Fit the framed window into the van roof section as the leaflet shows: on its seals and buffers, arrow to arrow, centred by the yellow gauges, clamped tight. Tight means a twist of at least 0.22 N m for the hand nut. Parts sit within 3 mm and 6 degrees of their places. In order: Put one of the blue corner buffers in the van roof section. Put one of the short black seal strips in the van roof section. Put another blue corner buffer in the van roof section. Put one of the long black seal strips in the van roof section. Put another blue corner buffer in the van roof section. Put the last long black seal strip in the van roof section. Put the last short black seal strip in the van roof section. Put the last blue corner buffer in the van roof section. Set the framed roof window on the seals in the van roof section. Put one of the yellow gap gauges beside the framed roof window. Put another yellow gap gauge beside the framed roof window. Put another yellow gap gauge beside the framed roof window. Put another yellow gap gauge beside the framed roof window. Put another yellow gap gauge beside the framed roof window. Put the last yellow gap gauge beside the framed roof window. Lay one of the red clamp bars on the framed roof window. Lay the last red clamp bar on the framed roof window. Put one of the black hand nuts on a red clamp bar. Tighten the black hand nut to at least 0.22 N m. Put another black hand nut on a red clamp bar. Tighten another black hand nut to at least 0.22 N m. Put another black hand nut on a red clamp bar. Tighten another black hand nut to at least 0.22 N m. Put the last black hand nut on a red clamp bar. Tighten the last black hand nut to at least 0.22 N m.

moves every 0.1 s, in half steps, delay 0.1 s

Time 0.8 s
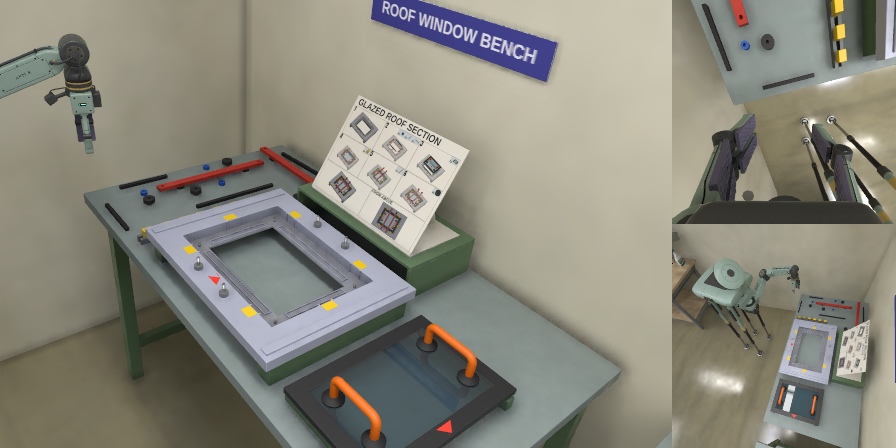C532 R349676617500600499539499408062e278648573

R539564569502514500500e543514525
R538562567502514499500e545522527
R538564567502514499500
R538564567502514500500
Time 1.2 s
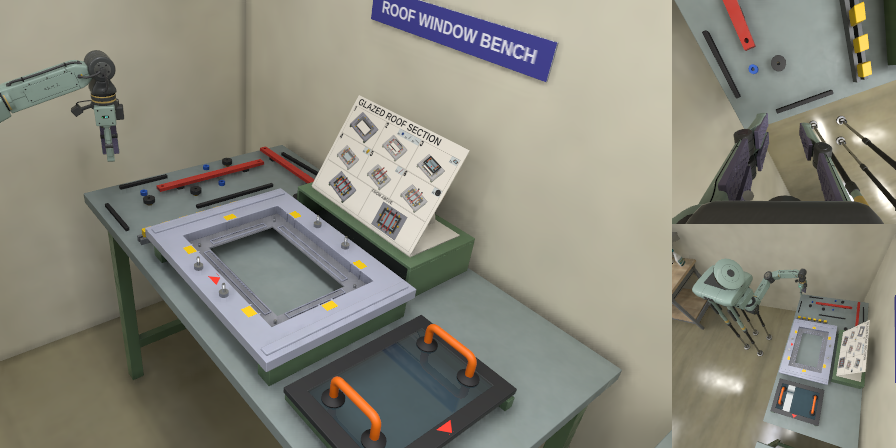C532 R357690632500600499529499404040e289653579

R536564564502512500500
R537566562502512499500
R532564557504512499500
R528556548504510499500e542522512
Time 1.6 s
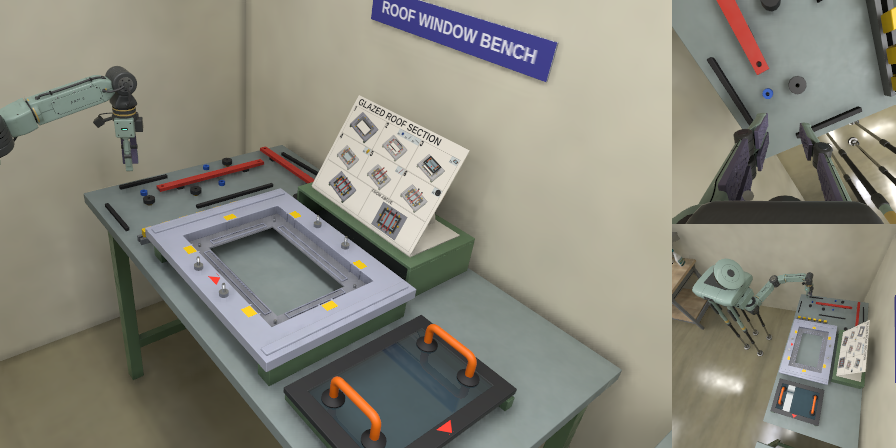C532 R364704646500600499520499402040e301661584

R520548536502508499500
R515544524
R507536514502502500500
R502526507
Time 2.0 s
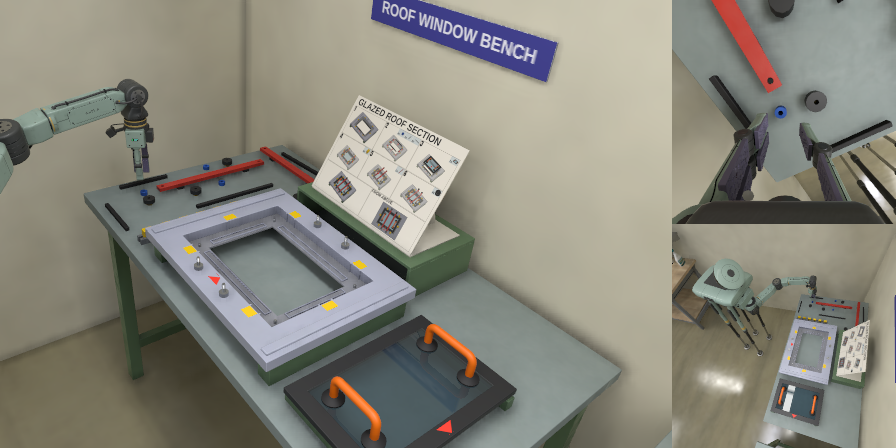C532 R368713651500600499516499401040e307665586

R501514502
hold
hold
hold
hold
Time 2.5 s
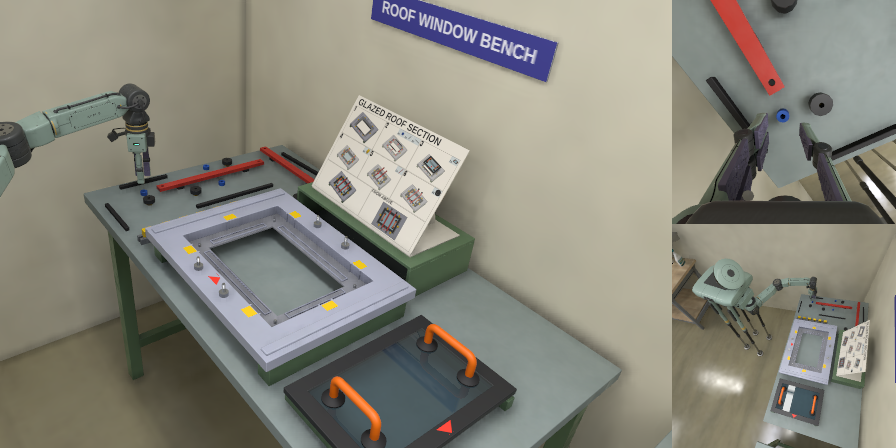C532 R368715652500600500516500401040e307666586

R500516502
R501532502
R501542502
R502542500e492516498
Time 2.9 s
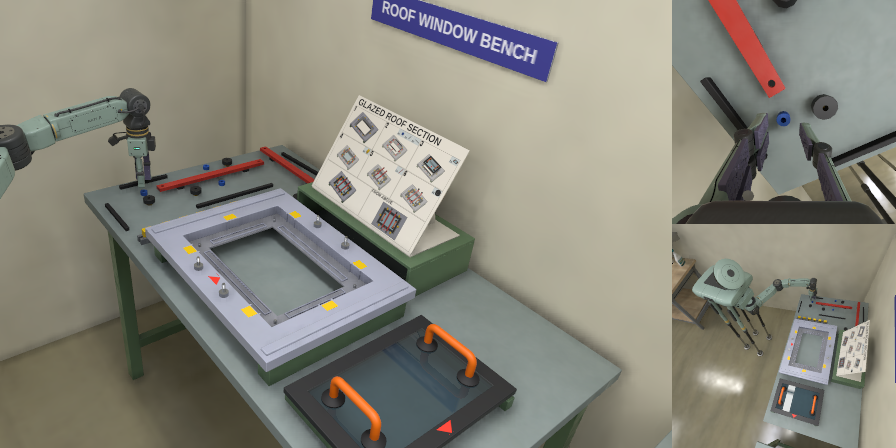C532 R368721652500600500516500401040e307669586

R500538500
R498530500
R500518500
R500510500
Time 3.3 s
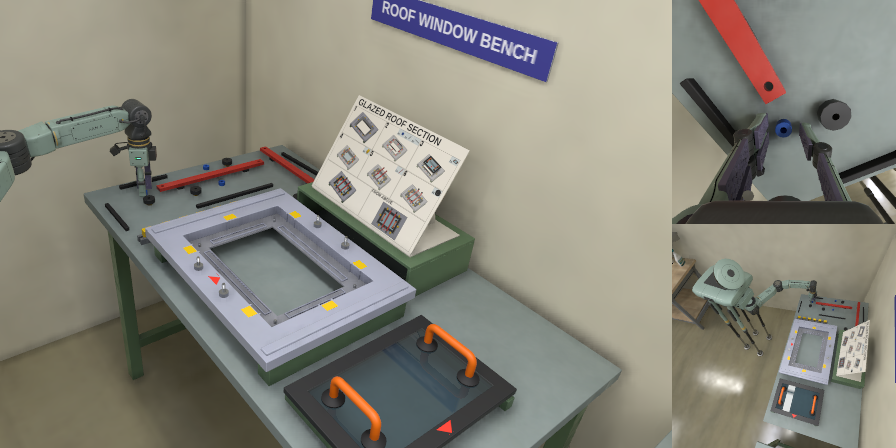C532 R368728652500600500516500401040e306672587

hold
hold
R500500500500500500474
hold
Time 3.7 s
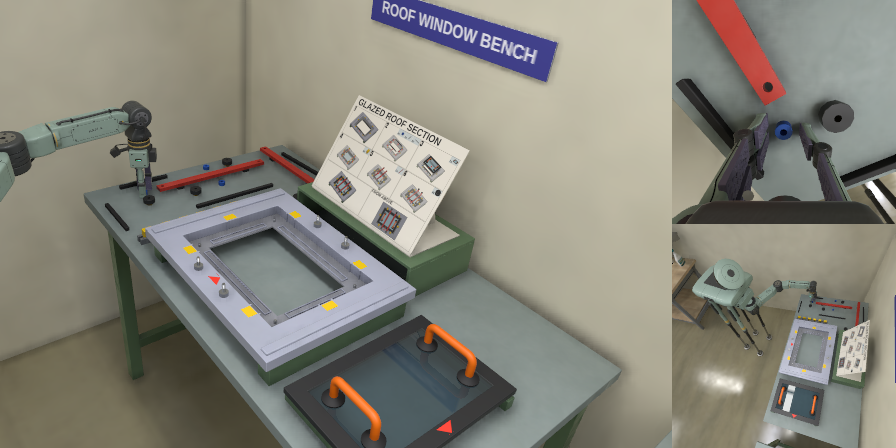C532 R368728652500600500516500401038e306672587

hold
hold
hold
hold
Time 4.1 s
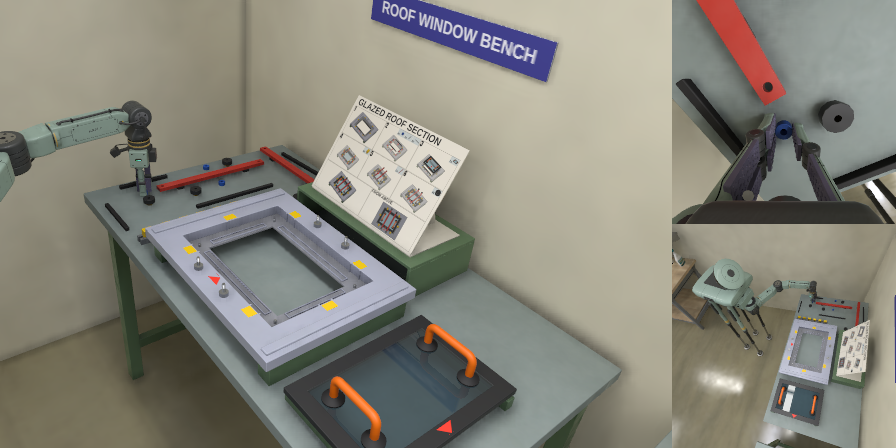C532 R368728652500600500516500401020e306672587

hold
R500500500500500500492
hold
hold
hold
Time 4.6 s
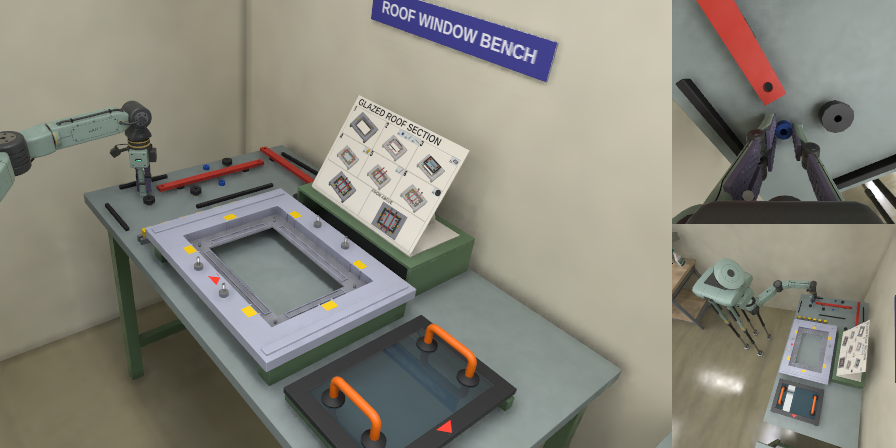C532 R368728652500600500516500401020e306672587

hold
hold
hold
R500486500
R502468499
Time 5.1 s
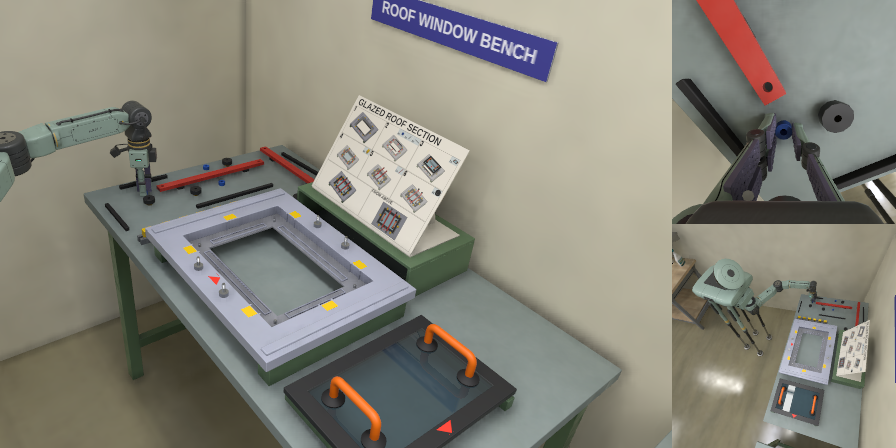C532 R368727652500600500516500401020e306672587

R509450490500504500500
R516440475500510500500
R534444451500518500500e493468494
R550452428500524500500e493468494
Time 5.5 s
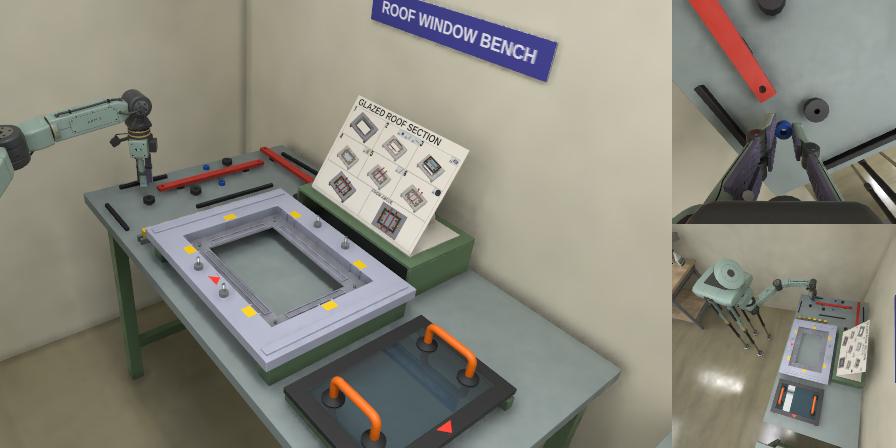C532 R372715646500600500508500400020e305666586

R557460417500528500500e502476499
R557464417498530500500e507482498
R559466415498530500500e516486500
R562466412498530500500e523484499
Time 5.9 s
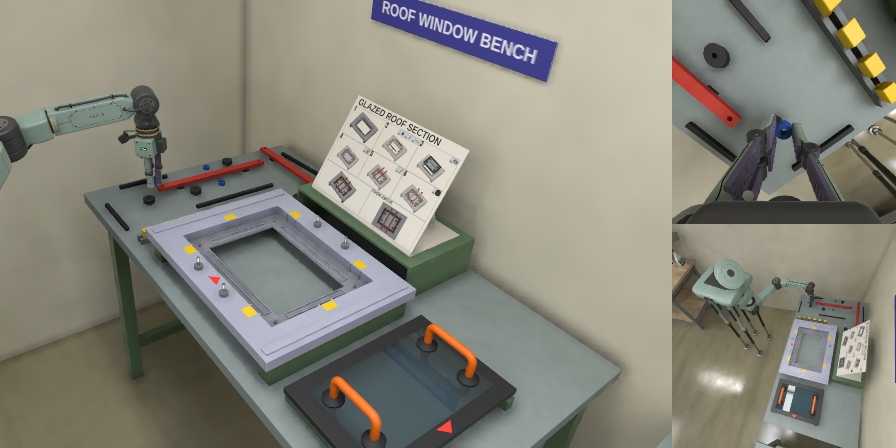C532 R385707628500600501487501401020e306662585

R562468412498530500500e525480498
R559470415498528501500
R560472414498530500500
R560472414500530500500e537488499
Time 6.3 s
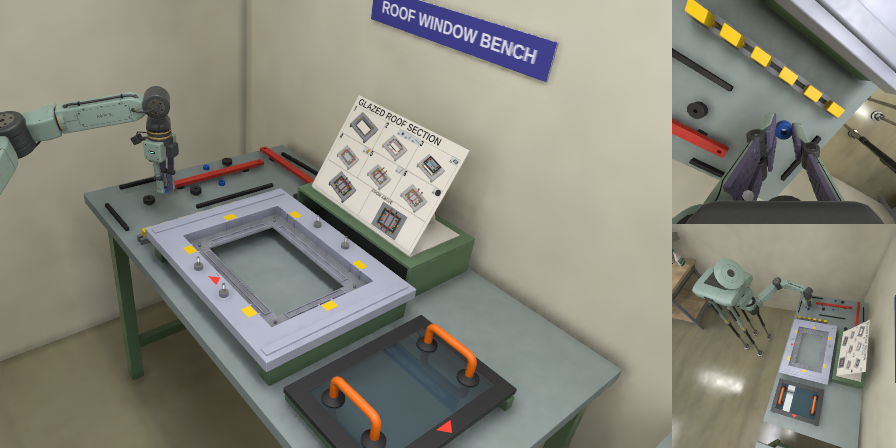C532 R398700609500600500464500407020e313658585

R560476414500530500500e546482497
R563482410498530500500e552486496
R562494412498530500500e554498497
R562502412500532500500e557500495
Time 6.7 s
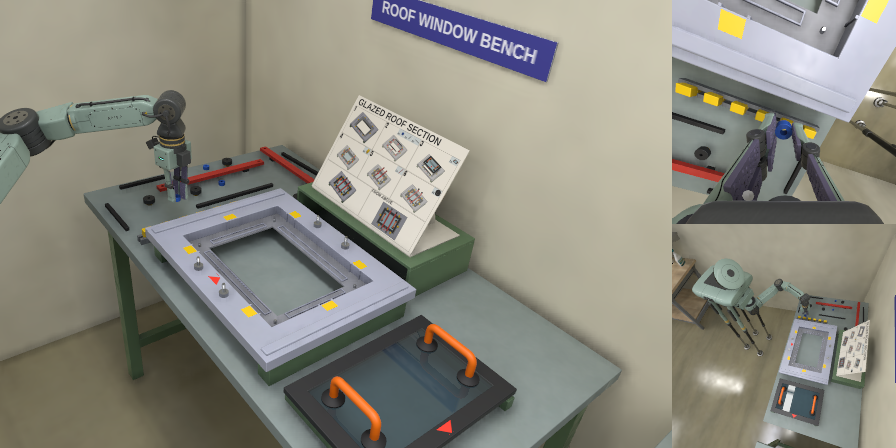C532 R412696590500600500444500417020e324655584

R560508412500530500500e562502492
R560510414498530500500e562504490
R553516424498526500500e554506490
R544524435500522500500e547510491
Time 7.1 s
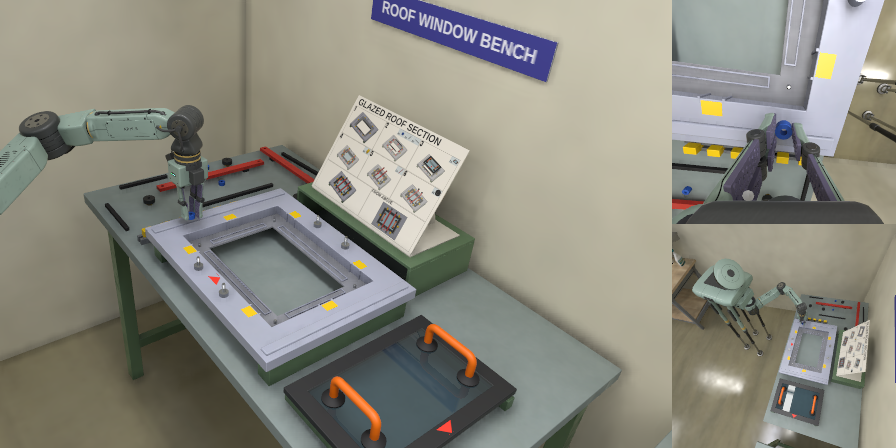C532 R426700570499600500426500433020e337656582

R528534459500514498500e528516496
R515542481499508498500e510522502
R506538493
R500524498
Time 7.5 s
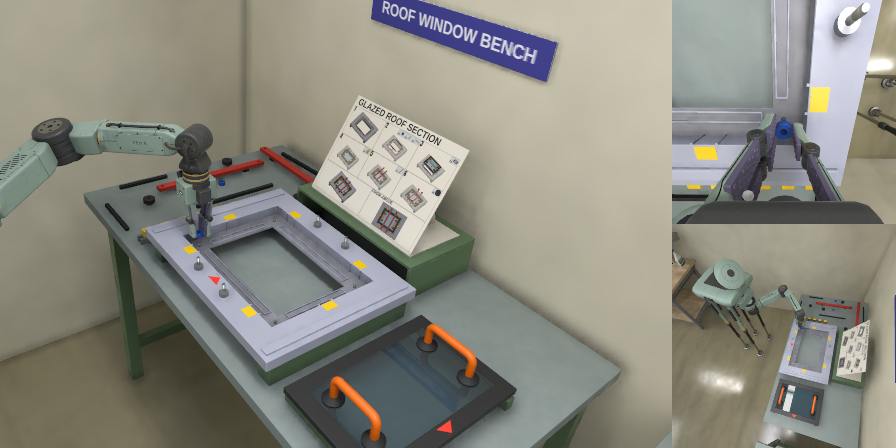C532 R429707565500600500422500437020e341660582

R500512500
hold
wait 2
R500500502
R499504504
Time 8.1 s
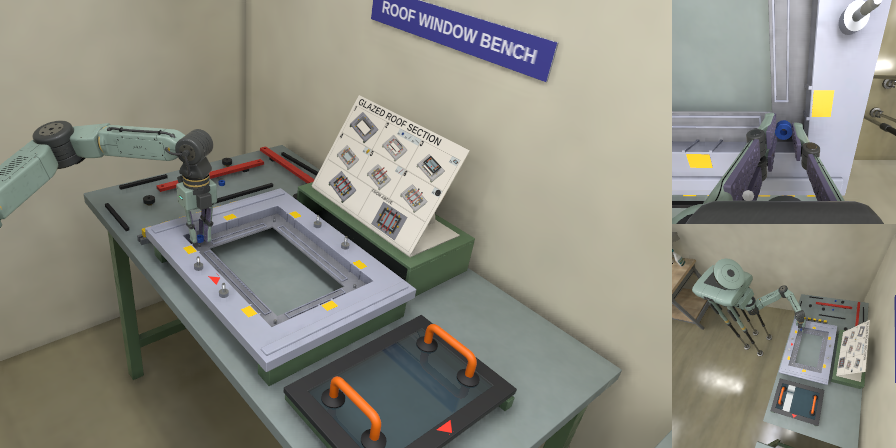C532 R429708565500600500422500437020e341661582

R499508504
R500510502
R500512500
R500512500
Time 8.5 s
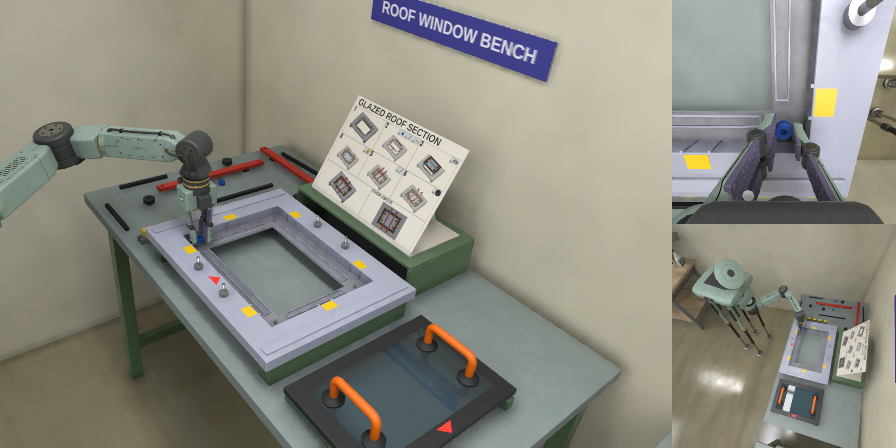C532 R429711566500600500422500437020e341662583

R500512500
R498512500
R500500500
hold
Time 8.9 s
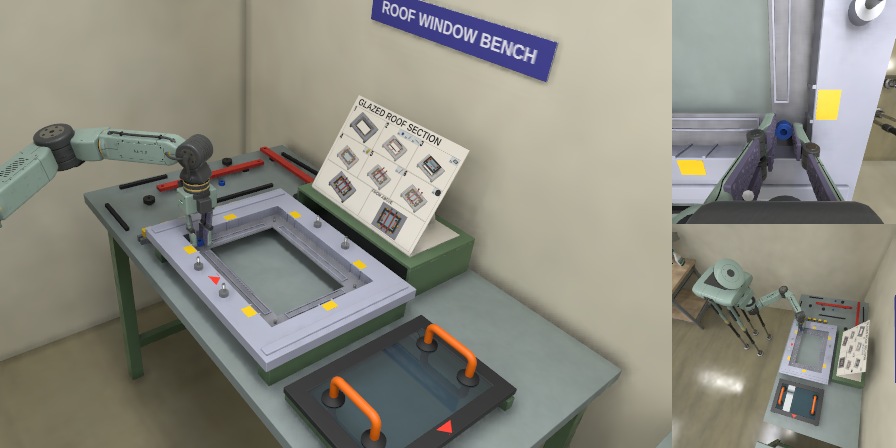C532 R429712566500600500422500437020e341663583

hold
hold
R500500500
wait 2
R500498500
R498496500
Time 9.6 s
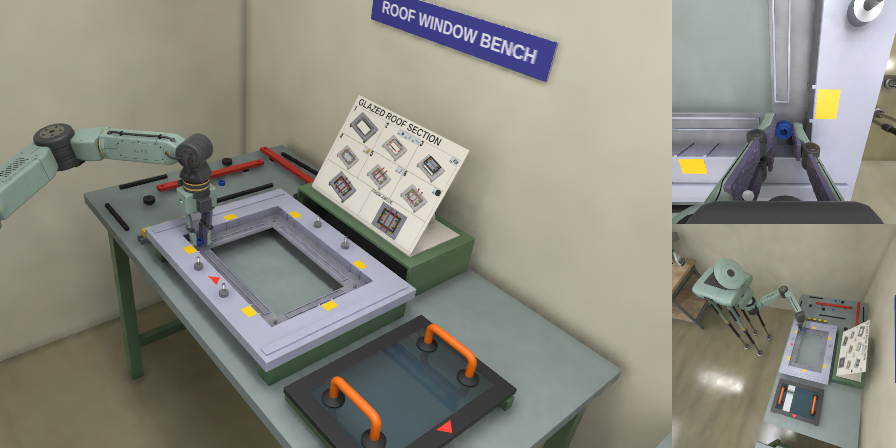C532 R429711566500600500422500437020e341663583

R498500500
R500506500
R500512500
R500512500
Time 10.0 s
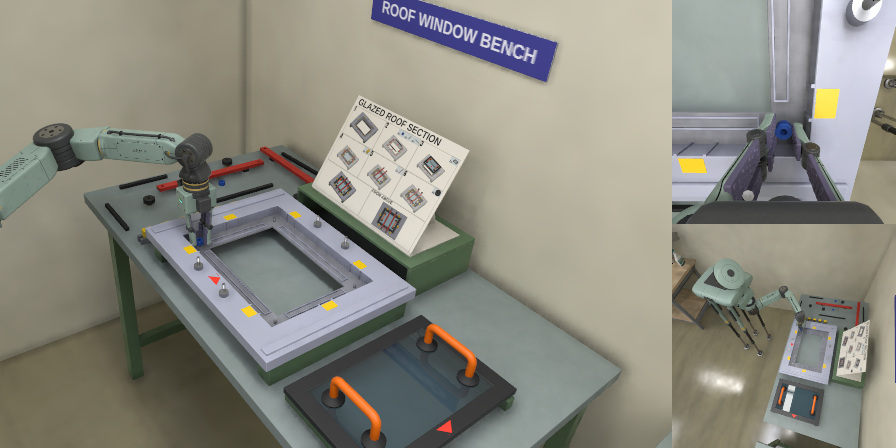C532 R429712566500600500422500437020e341664583

R500510500
R500506500
R500500500
hold
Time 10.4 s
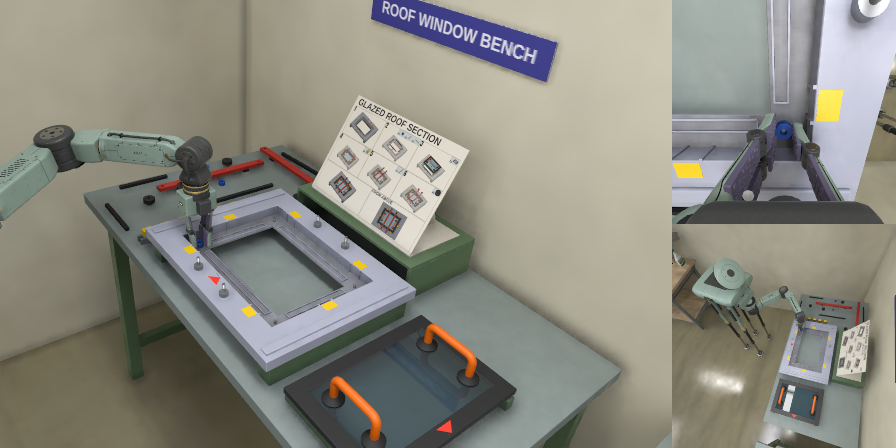C532 R429713566500600500422500437020e341664583

hold
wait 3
R500500500500500500510
R500500500500500500509
hold
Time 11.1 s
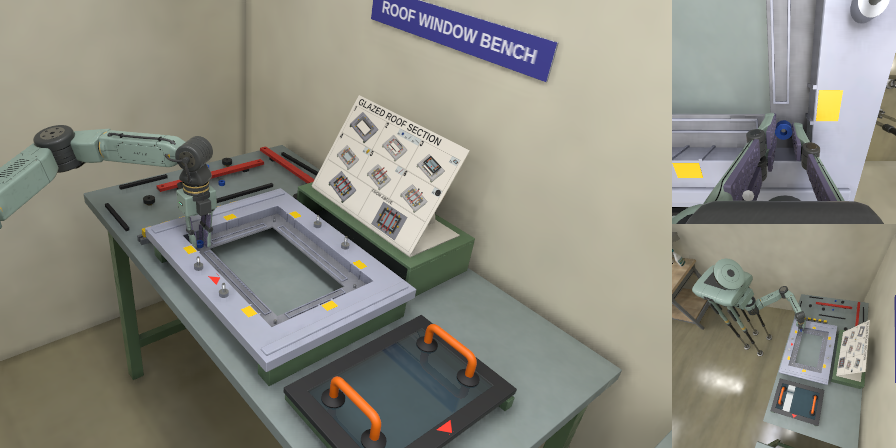C532 R429713566500600500422500437025e341664583

hold
R500496500
R500484500
R500468500
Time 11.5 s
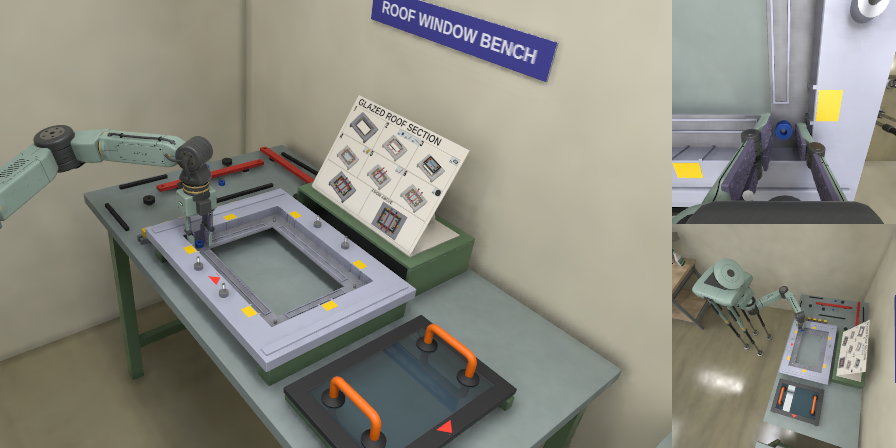C532 R429712566500600500422500437029e341663583

R495450503
R486442509
R465452525e468474503
R443466542500500500503e444480509
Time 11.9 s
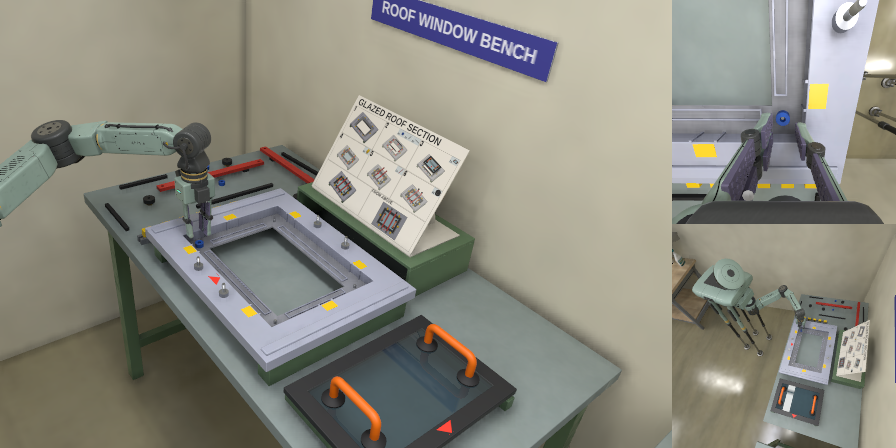C532 R425701568501600500422500437029e337658583

R428482553e422472508
R421488557e413470504
R416492558500500502500e415484502
R419494557e423500502
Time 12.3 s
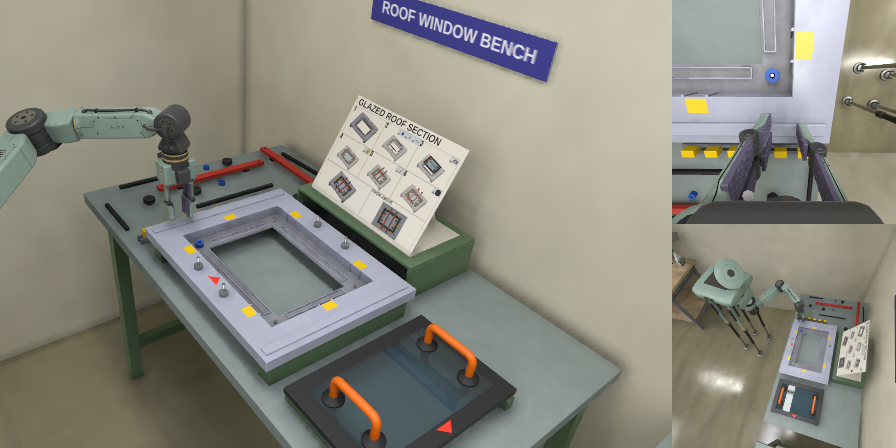C532 R410698579501600500422501437032e319654584

R420500559e426508501
R418508559e424514498
R419514557e427516495
R419520557e428520493
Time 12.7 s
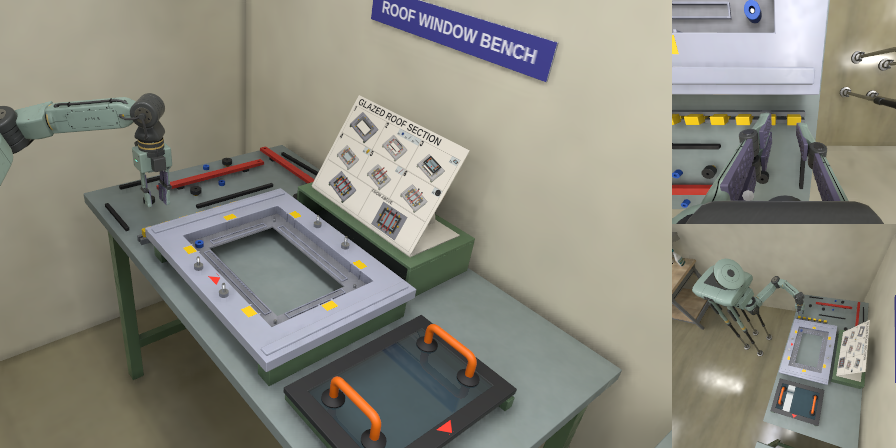C532 R390699593501600500422500437032e302657584

R420524559e428500485
R420526559e433490480
R423526556e437498479
R426528552
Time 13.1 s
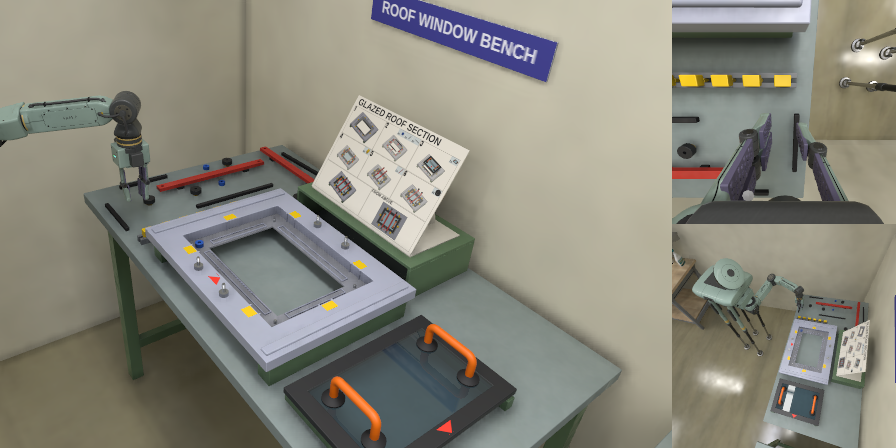C532 R372704605500600500422500437032e287657580

R435526546
R446526538
R461530526
R477532517
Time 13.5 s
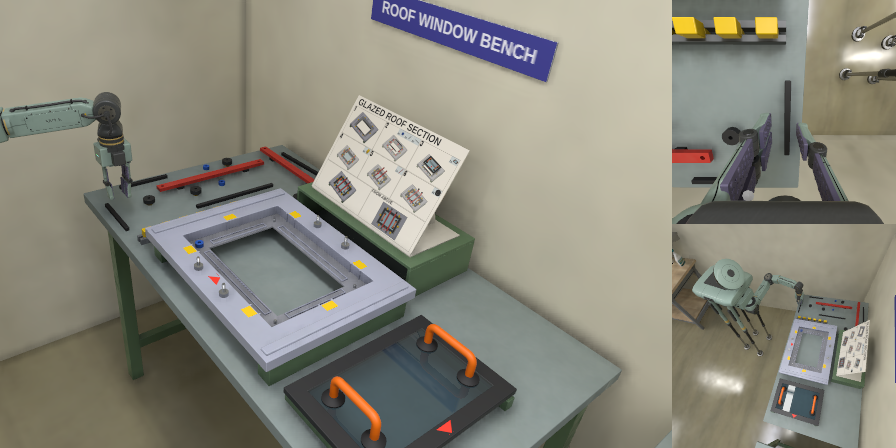C532 R360710614500600499422500437032e278662577

R487526509e492508498
R495518503e496504499
R498508500e500500500
hold
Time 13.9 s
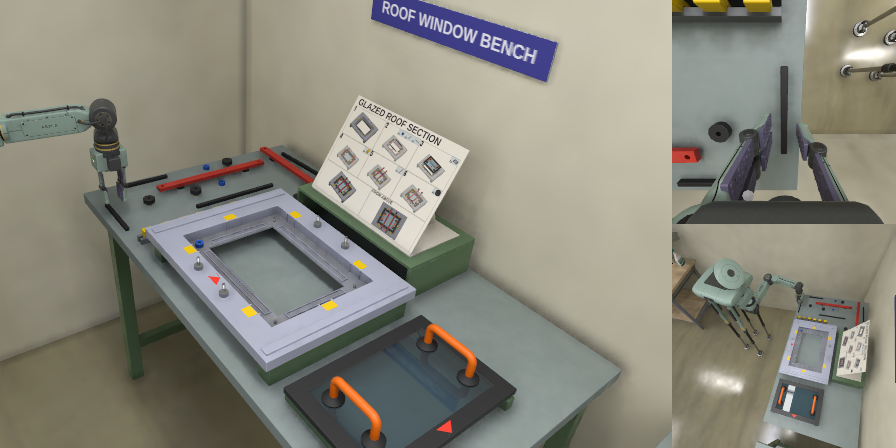C532 R358715615500600500422500437032e277664577

hold
R500514500
R500530500
R500542500
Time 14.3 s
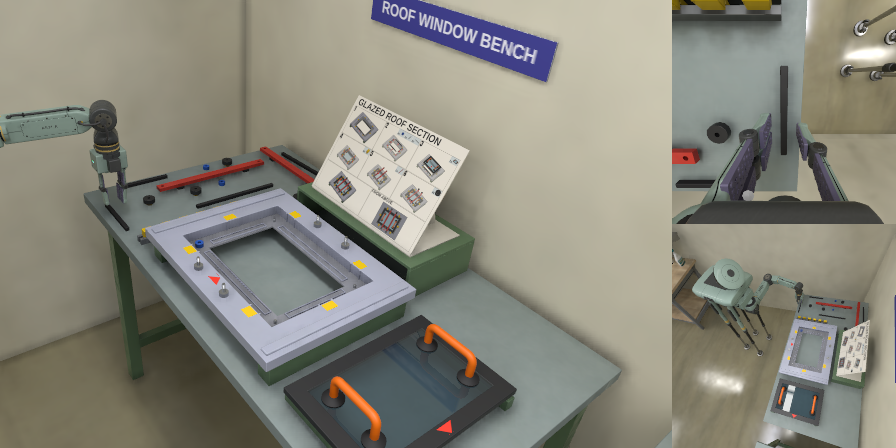C532 R358718615500600500422500437032e277666577

R500544500
R500540498e494514499
R500530500
R500518500
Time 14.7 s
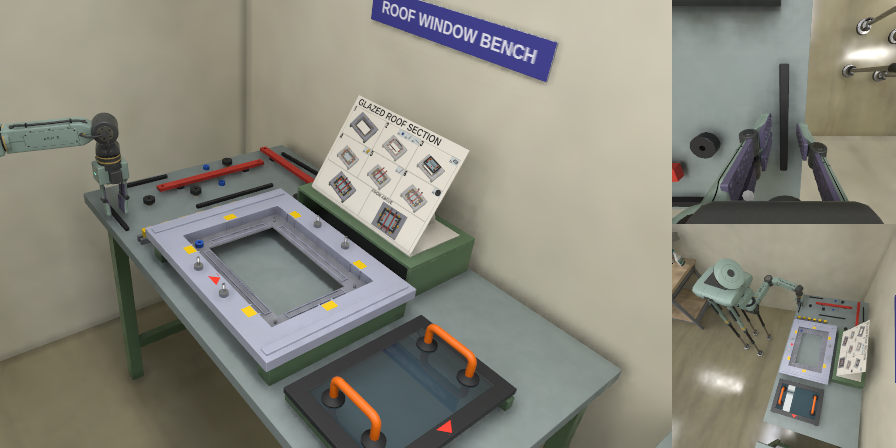C532 R358726615500600500422500437032e276669577

R500508500
R500504500
R500502500
R500500500500500500474
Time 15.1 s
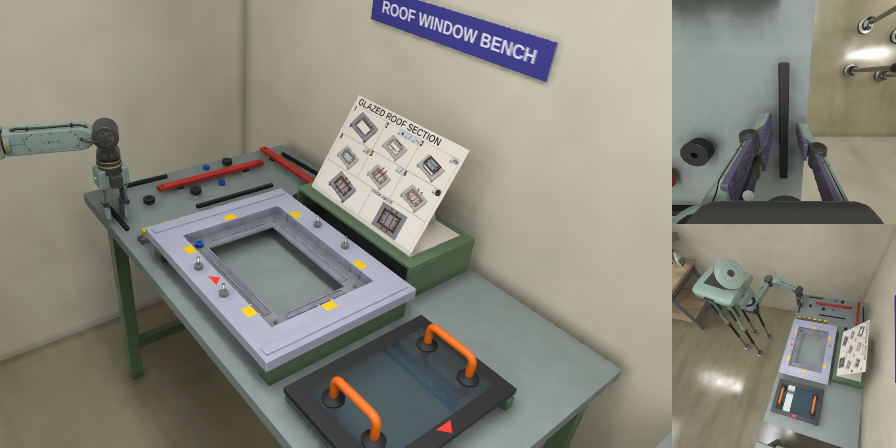C532 R358728615500600500422500437032e276670577

hold
R500500500
hold
hold
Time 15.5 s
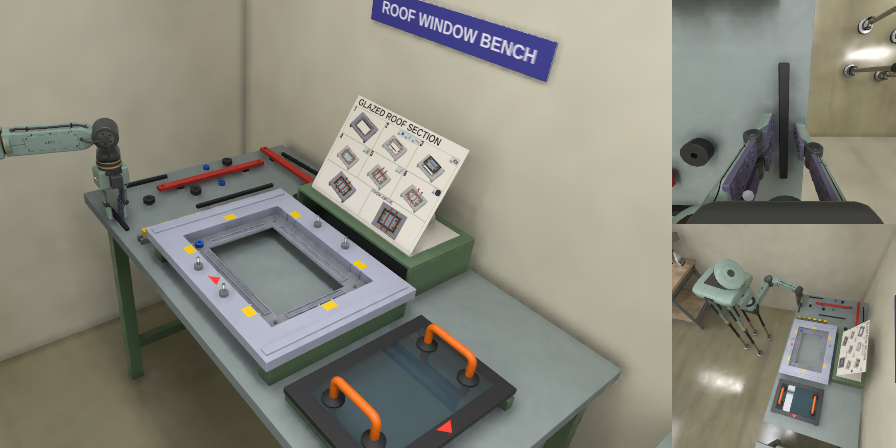C532 R358728615500600500422500437014e276670577

hold
hold
hold
hold
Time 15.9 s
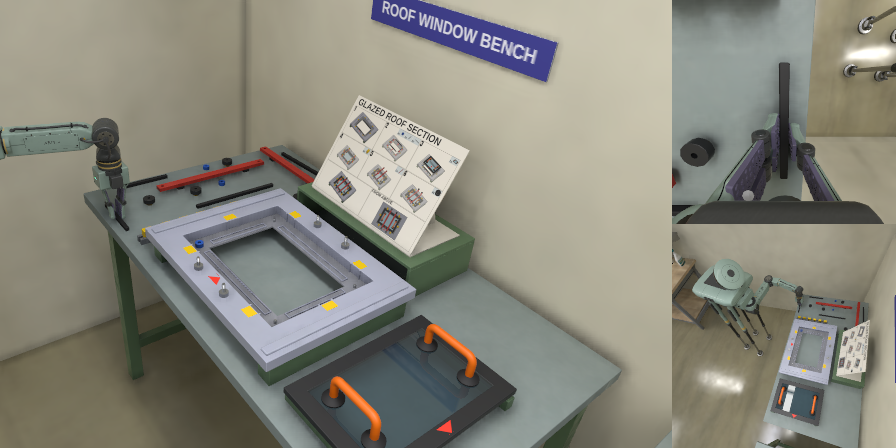C532 R358728615500600500422500437011e276670577

hold
hold
hold
R500486498
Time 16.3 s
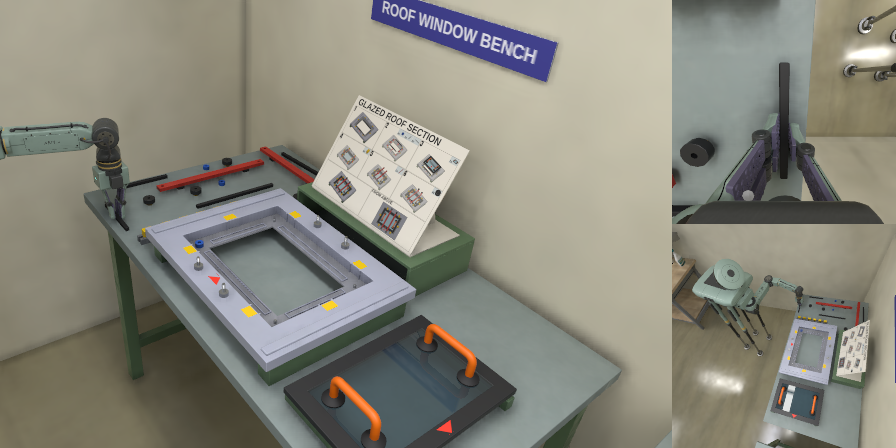C532 R358728615500600500422500437011e276670577

R502472490500498500500
R507458471500494500500
R514454450500490500500
R522458427500486500500e501470496
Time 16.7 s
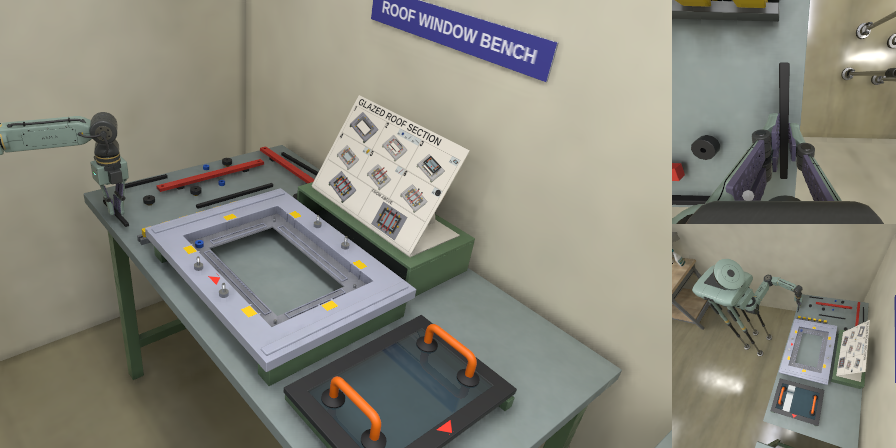C532 R361718607500600500426501433011e276666577

R528466410500482500500e503468497
R527476406498480500500e507472498
R528482402498480500500e512478501
R530484400498480500500e516480504
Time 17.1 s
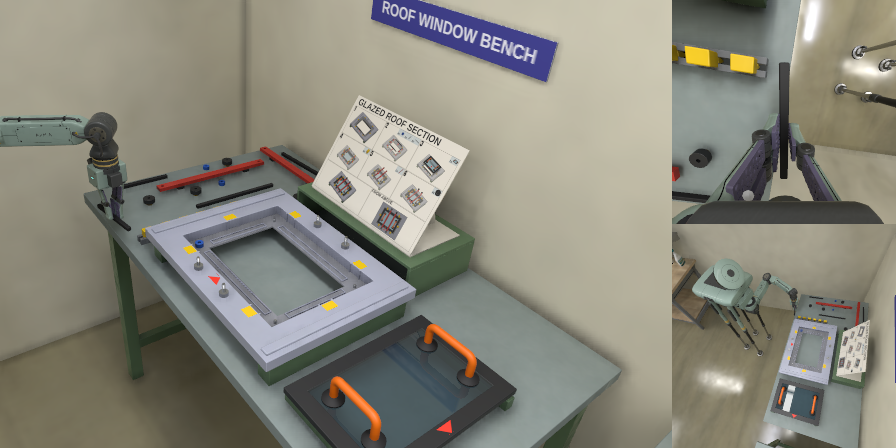C532 R367713586500600501437501423011e277660576

R531486398498480500500e523476506
R528486400498480500500e532472506
R531486398498480500500e537468507
R531488398498480500500e543468508
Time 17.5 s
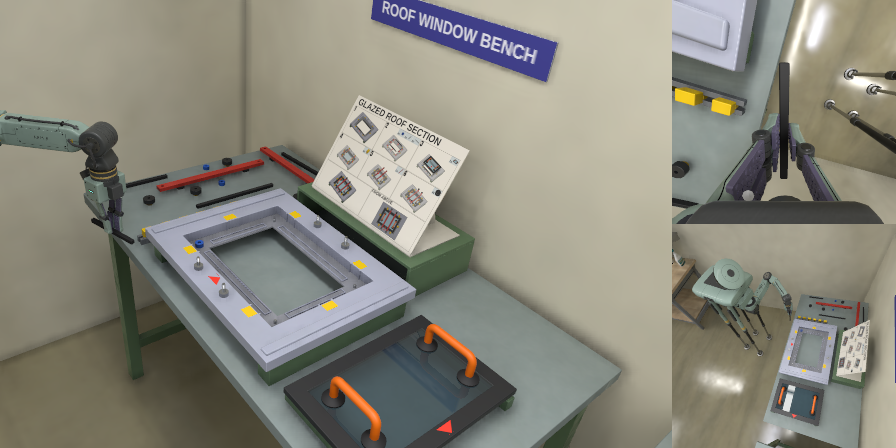C532 R374710563500600501449501414011e283653577

R528488402498480500500e552466506
R530488402496480499500e558470508
R531488398498480500500e572492517
R530488400498480500500e579492515
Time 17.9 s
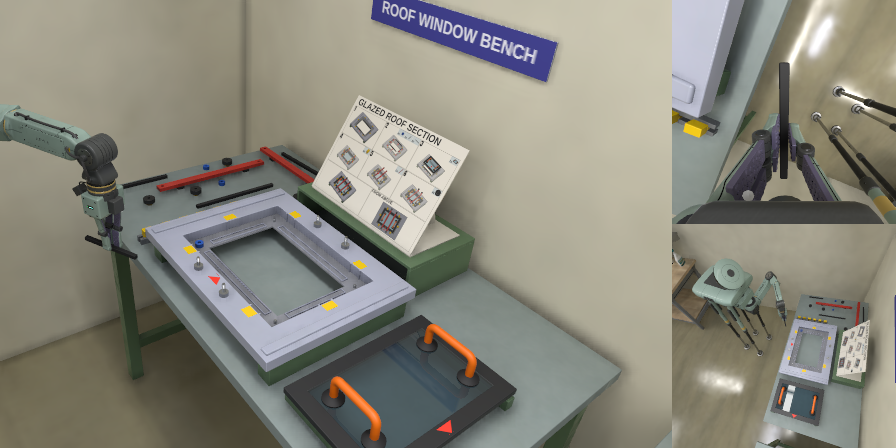C532 R380707542500600501463501407011e296648580

R530488400498480500500e587492513
R531488398498480500500e600498512
R529490398498480500500e613510509
R530490402498480500500e612502498
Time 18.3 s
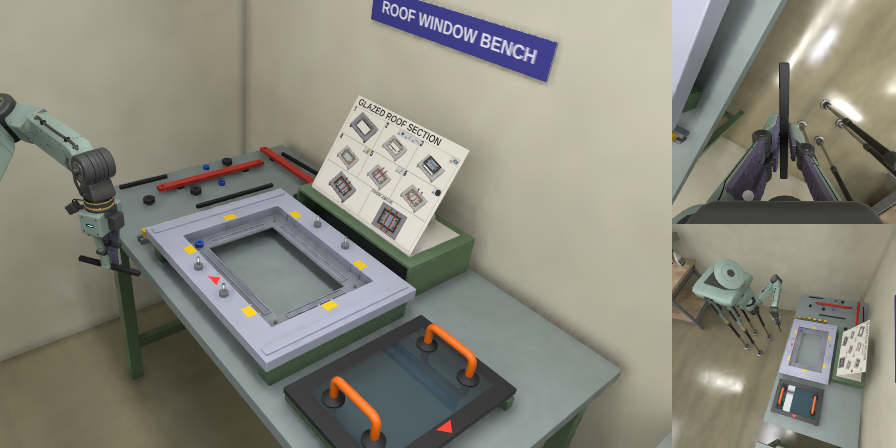C532 R386705522500600501476501403011e318647582

R530490400498478500500e618500487
R530492400498478500500e615492474
R531492398498480500500e622496463
R528492402498480500500e621510459
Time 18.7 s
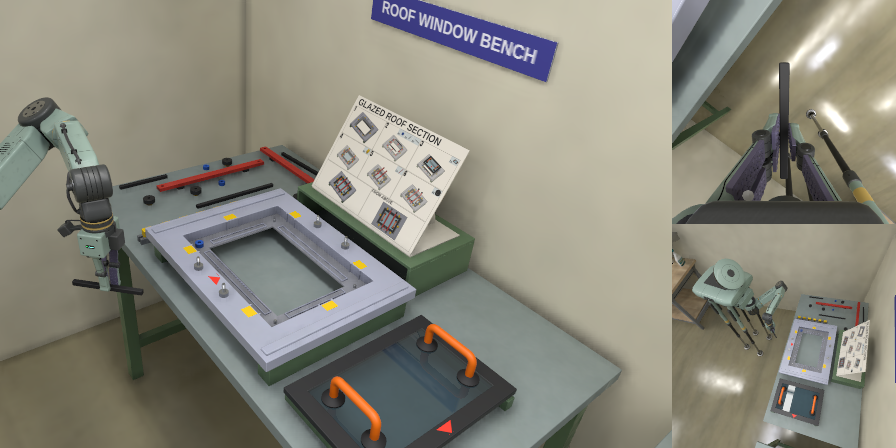C532 R392703500500600501492501400011e345645576

R528492402498480500500e615508449
R530492402498480500500e607504439
R531492398499480498500e603504430
R528494400500480498500e590494425
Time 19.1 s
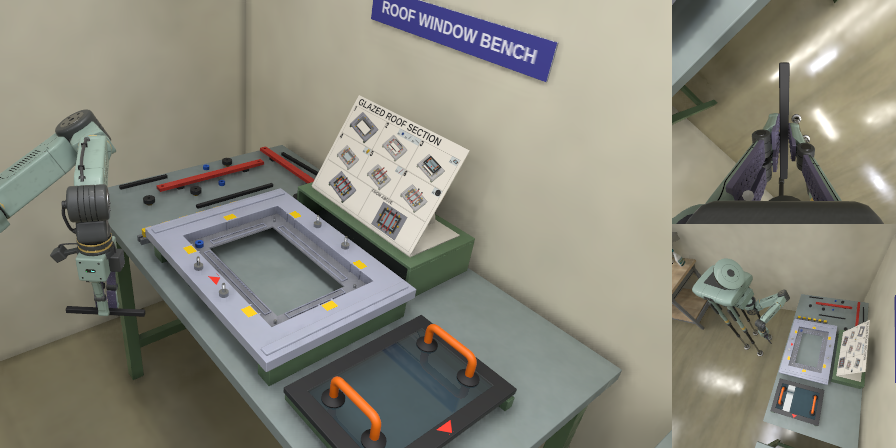C532 R399701478500600500507500400011e370646563

R528494400500478500500e587506418
R530494400498478500500e578506416
R530496400498480500500e562490412
R530494400499480498500e559498409
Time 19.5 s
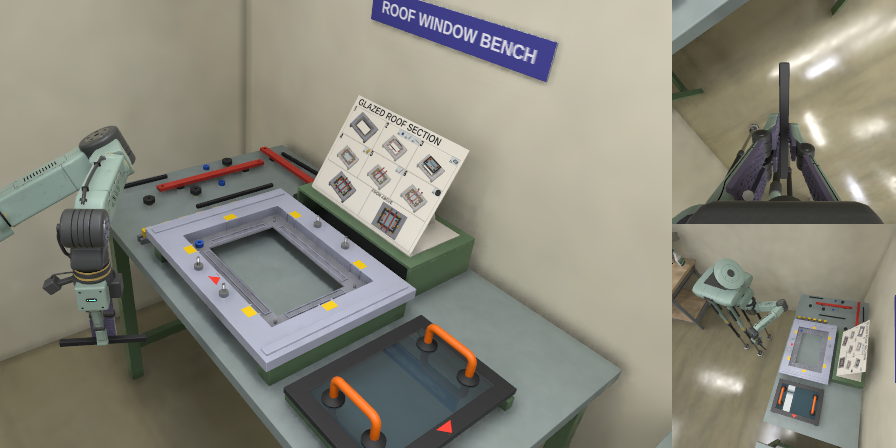C532 R406700454499600501525501403011e387645544

R529494398499480498500e557514407
R530496400499480498500e547510406
R529496404499480498500e533496407
R525496413499482498500e521490419
